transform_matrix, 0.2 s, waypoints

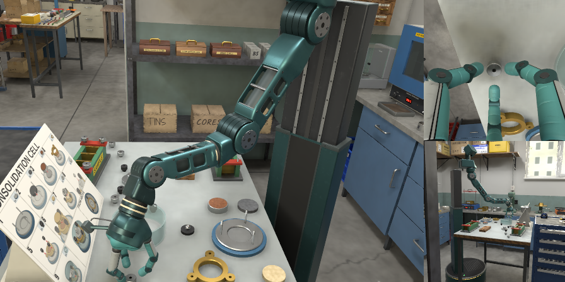R 606 -81 886, 0 0 -100, -98 -18 0, 36, tips 0 -27 153, 23 13 153, -23 13 152. Base. Camera 1013 453 1538, -71 -56 -42, -64 76 7
matrix: 0.181 -0.983 0.002 0.606 -0.983 -0.181 0.001 -0.081 -0.001 -0.002 -1.000 0.886; gripper: 0.036; thumb: 0.000 -0.027 0.153; index: 0.023 0.013 0.153; middle: -0.023 0.013 0.152
base: 0.000 0.000 0.000

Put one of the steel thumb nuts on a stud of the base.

matrix: 0.175 -0.985 -0.003 0.607 -0.985 -0.175 -0.007 -0.081 0.006 0.004 -1.000 0.868; gripper: 0.037; middle: -0.023 0.014 0.152
